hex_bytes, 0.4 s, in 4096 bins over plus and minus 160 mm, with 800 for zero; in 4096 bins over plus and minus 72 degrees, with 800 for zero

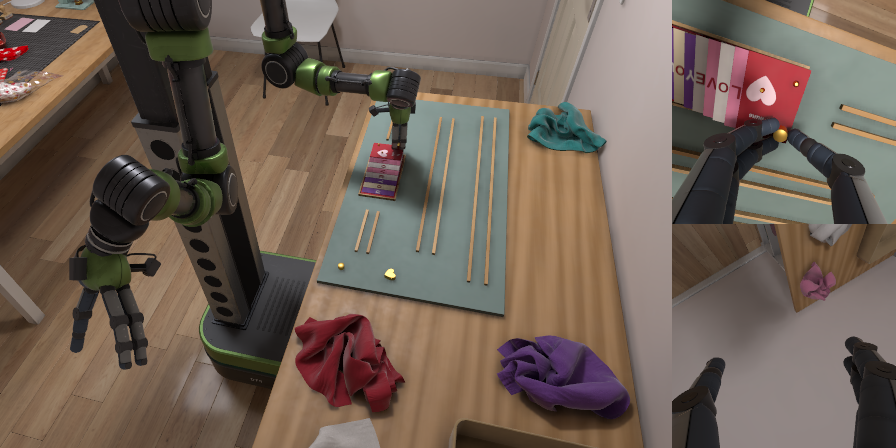R -357 630 339, -2 65 -76, 83 -41 -37, 126, tips 0 -75 146, 12 74 147, -12 74 147. L 146 911 1138, 1 100 0, 4 0 100, 8, tips 0 12 146, 12 -13 147, -12 -13 148. Base. Camera 985, -3 74 67, 100 4 0

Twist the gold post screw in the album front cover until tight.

7FE7FC8008008008000008008008008008008008008008007E87F1807807800C9BFFF8007BD7D38008547DF8008597D6800800800
